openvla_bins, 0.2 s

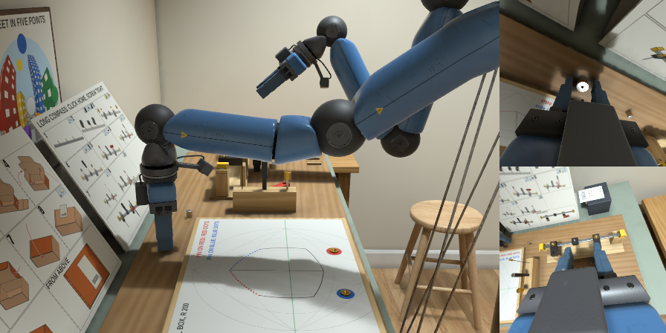R 34 -197 1315, -76 61 23, 3 -32 95, 40. L -164 138 981, 1 95 32, -23 -31 92, 38. Base. Camera 475, -1 -95 -32

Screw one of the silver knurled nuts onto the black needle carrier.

128 128 128 128 128 128 109 129 131 128 128 128 128 103 128 128 128
